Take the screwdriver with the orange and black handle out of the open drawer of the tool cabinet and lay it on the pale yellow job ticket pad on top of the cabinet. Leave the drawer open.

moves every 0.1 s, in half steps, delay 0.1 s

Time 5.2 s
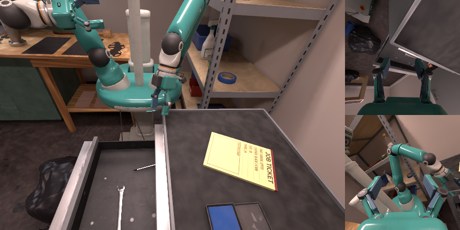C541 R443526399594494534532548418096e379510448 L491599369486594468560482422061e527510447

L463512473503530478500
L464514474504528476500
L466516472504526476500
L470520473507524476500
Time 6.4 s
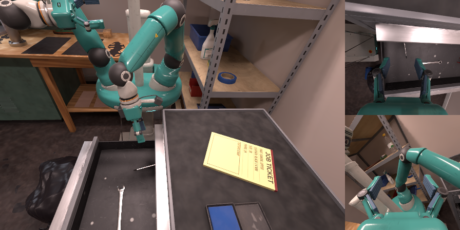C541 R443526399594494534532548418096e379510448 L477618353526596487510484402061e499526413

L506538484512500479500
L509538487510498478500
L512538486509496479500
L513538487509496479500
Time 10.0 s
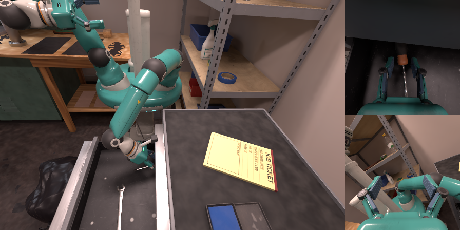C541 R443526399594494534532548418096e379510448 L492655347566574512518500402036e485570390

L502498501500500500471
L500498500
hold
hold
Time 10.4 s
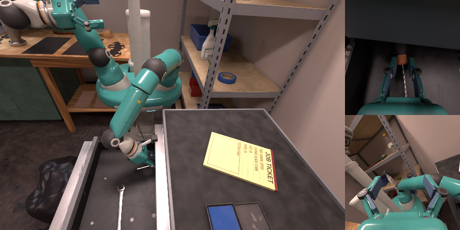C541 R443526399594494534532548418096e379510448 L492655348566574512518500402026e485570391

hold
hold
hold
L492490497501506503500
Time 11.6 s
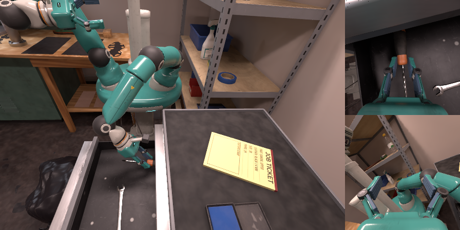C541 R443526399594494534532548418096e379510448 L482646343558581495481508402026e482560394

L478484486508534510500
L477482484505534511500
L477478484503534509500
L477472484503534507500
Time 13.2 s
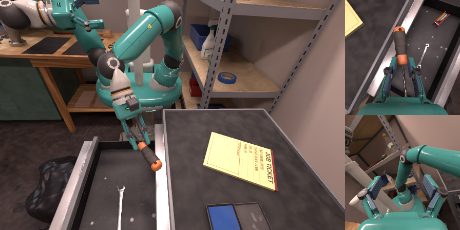C541 R443526399594494534532548418096e379510448 L483597328537580454415510448026e496528412

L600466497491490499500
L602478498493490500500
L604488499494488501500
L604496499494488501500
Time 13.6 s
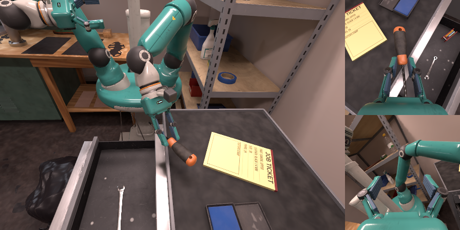C541 R443526399594494534532548418096e379510448 L506591327541578452419506442026e509523417

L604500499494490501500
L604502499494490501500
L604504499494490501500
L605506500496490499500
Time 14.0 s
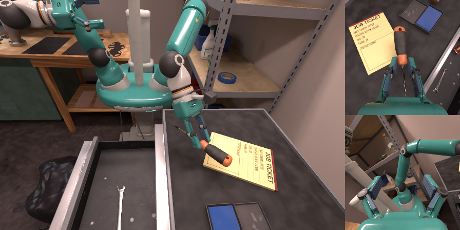C541 R443526399594494534532548418096e379510448 L529592327544576452424503435026e520523420

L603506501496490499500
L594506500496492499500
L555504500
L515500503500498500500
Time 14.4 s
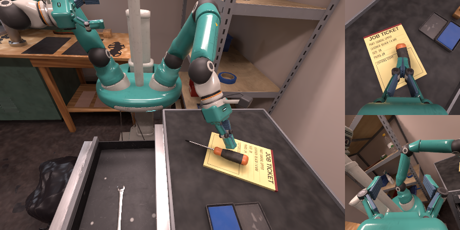C541 R443526399594494534532548418096e379510448 L550594327547575453428501430000e529524421

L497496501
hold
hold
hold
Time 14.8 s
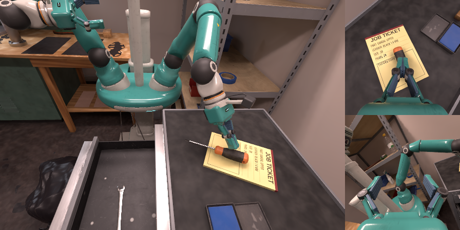C541 R443526399594494534532548418096e379510448 L551594327547575453429501430000e530525421

L499496502500500500540
L499496502500500500540
L502498501500500500540
L502498501500500500540
L500498500500500500540
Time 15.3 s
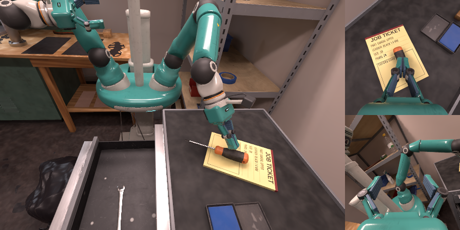C541 R443526399594494534532548418096e379510448 L551594327547575453429501430004e530525421

L499496502500500500540
L499498502500500500533
hold
hold
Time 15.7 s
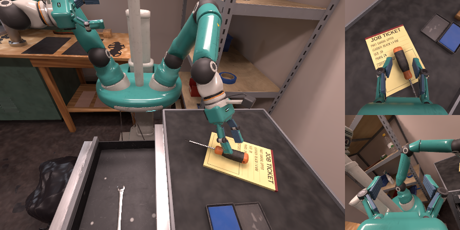C541 R443526399594494534532548418096e379510448 L551594327547575453429501430058e530525421

hold
L500496500500498500500
L500498500501492503500
L497500501504486505500
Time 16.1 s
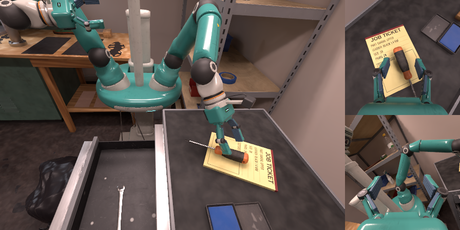C541 R443526399594494534532548418096e379510448 L551594327547575454430501429062e530525421

L498502499506480506500
L498508499504476508500
L497514498504476508500
L498516499506480506500
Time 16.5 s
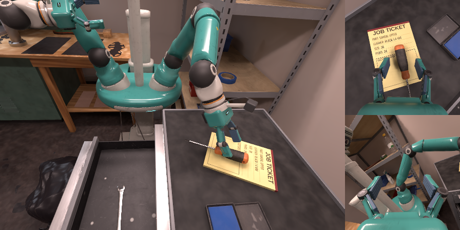C541 R443526399594494534532548418096e379510448 L550596326549580465442500419062e528528416

L497518501504484505500
L499520502501490503500
L500522500500496500500
L500516500500498500500
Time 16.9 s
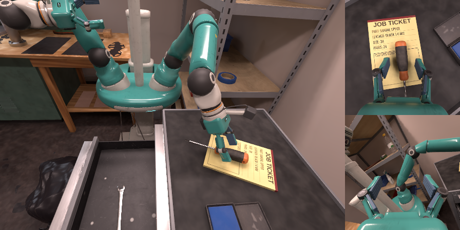C541 R443526399594494534532548418096e379510448 L550601326550582472450500413062e527532412

hold
hold
L501498503500500500460
L501498503500500500460
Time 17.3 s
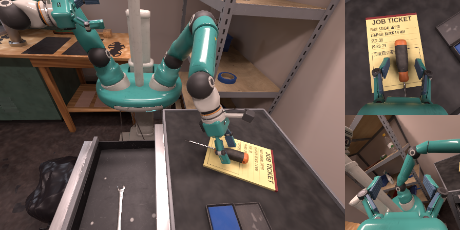C541 R443526399594494534532548418096e379510448 L550603326550582472451500413062e527533411

L500496500500500500460
L500496500500500500460
L499498502500500500460
L499498502500500500470
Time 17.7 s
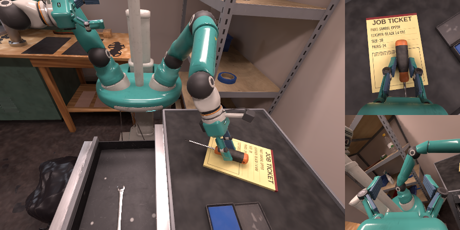C541 R443526399594494534532548418096e379510448 L550602326550582472451500413030e527533411

hold
hold
L506488499500506500500
L515476496500512500500
L529466493499516502500
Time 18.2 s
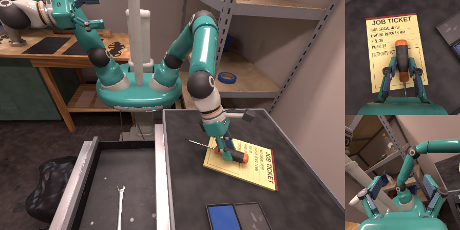C541 R443526399594494534532548418096e379510448 L550602326550582471449501414029e527532411

L541464489499518502500
L555472482500522500500
L565482478498524499500
L557492483498518499500
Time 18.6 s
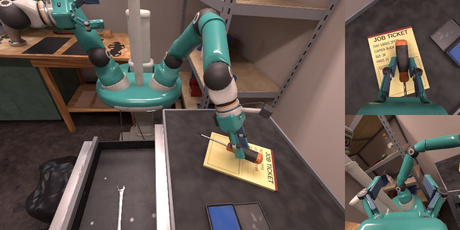C541 R443526399594494534532548418096e379510448 L559596323545582465438500422029e532532414

L538496489500512500500
L518498495500506500500
hold
hold
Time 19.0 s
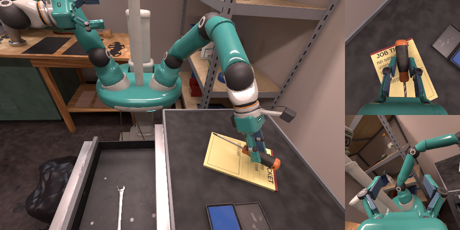C541 R443526399594494534532548418096e379510448 L568595320541582460430500429029e536534414

hold
L502506504
L507518504
L507522504
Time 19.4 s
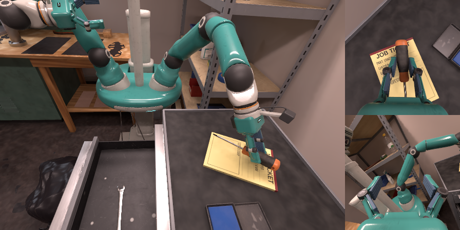C541 R443526399594494534532548418096e379510448 L569597320541582460430500429029e536534414

L503520502
L501518503
L501514503
L499506502
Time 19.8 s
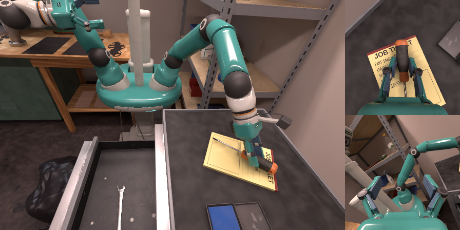C541 R443526399594494534532548418096e379510448 L569602321541582460430500428029e537535413

L499500502
hold
hold
L500500500500500500530
hold
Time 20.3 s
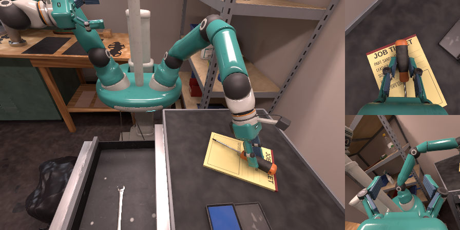C541 R443526399594494534532548418096e379510448 L569602321541582460430500429029e537535413

hold
hold
L501496503
hold
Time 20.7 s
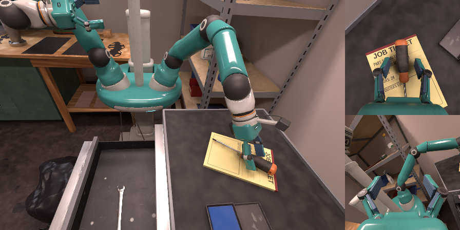C541 R443526399594494534532548418096e379510448 L569603320541582460430500429060e537536413

L498486503
L494468506
L492442509
L491418511
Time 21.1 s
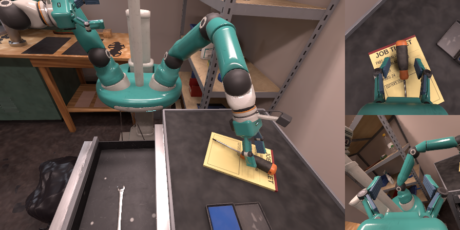C541 R443526399594494534532548418096e379510448 L569598321541582460430500429060e537534414

L496408507
L502412497
L508428491
L508454491
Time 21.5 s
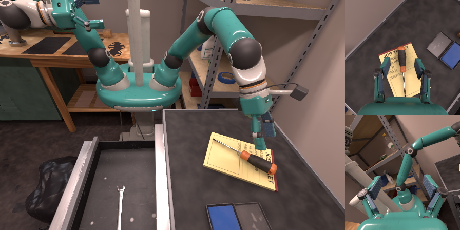C541 R443526399594494534532548418096e379510448 L568579322541582460430500429060e535530417

L506476494
L504490498
hold
hold
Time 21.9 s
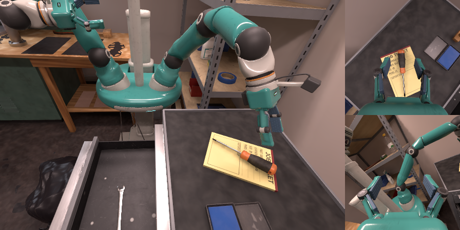C541 R443526399594494534532548418096e379510448 L569575321541582460430500429060e534532415

hold
hold
hold
hold
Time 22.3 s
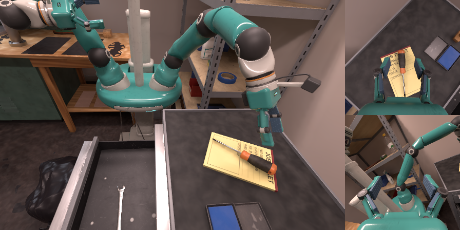C541 R443526399594494534532548418096e379510448 L569575321541582460430500429060e534532415

hold
hold
hold
hold
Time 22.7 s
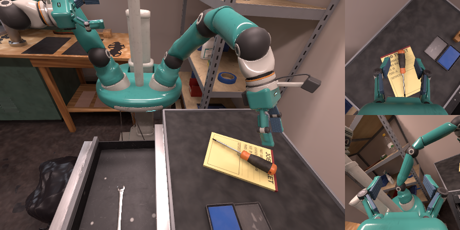C541 R443526399594494534532548418096e379510448 L569575321541582460430500429060e534532415

done
